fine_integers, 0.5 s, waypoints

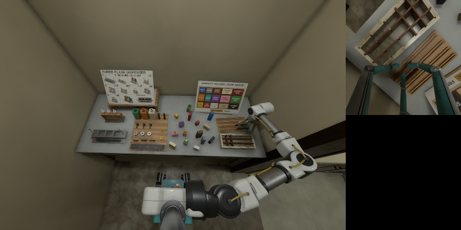R 526 -580 91, -1 1 -100, 95 31 -1, 27, tips 0 -19 199, 18 10 199, -18 10 200. Base. Camera 53 -10 1101, 50 2 -87, 3 -100 -1
52562,-58002,9056,-18322,-25306,-21,2731,0,-1936,19921,1761,1015,19935,-1776,1021,19957,0,0,0

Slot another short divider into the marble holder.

54832,-60357,6822,-21200,-23189,67,2709,0,-1931,19924,1765,1008,19938,-1820,1043,19951,6,69,1
